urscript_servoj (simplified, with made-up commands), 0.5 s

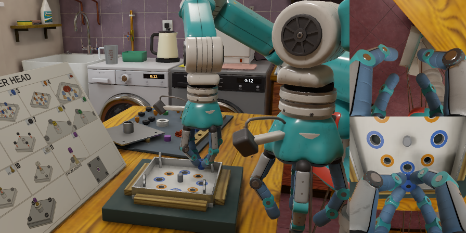R joints 123 32 -102 98 -60 67 60, 407 -16 91, 1 -1 -100, -94 -33 0, 12, tips 0 -12 121, 13 0 122, 0 14 122, -13 0 122. L joints 137 82 -123 122 -62 73 23, 379 301 145, 1 0 -100, 88 -47 1, 38, tips 0 25 123, 25 0 123, 0 -26 123, -25 0 123. Torso joints 331. Base. Camera 606 666 383, -20 -94 -27, -98 21 -1
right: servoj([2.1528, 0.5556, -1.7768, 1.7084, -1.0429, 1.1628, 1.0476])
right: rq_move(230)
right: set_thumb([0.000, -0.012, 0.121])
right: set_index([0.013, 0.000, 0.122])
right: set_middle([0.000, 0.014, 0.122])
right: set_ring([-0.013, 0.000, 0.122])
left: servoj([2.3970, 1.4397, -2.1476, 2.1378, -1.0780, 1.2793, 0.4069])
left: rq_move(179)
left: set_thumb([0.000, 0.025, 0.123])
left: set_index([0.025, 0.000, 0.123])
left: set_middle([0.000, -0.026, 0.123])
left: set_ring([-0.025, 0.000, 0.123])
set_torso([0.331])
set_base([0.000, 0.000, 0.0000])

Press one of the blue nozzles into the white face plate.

right: servoj([2.1445, 0.5518, -1.7812, 1.7159, -1.0544, 1.1446, 1.0548])
right: rq_move(255)
right: set_thumb([0.000, 0.007, 0.109])
right: set_index([-0.017, 0.000, 0.100])
right: set_middle([0.000, -0.017, 0.099])
right: set_ring([0.016, 0.000, 0.100])
left: servoj([2.3976, 1.4410, -2.1470, 2.1367, -1.0770, 1.2811, 0.4053])
left: rq_move(178)
left: set_index([0.026, 0.000, 0.123])
left: set_ring([-0.026, 0.000, 0.123])
set_base([0.000, 0.000, 0.0001])
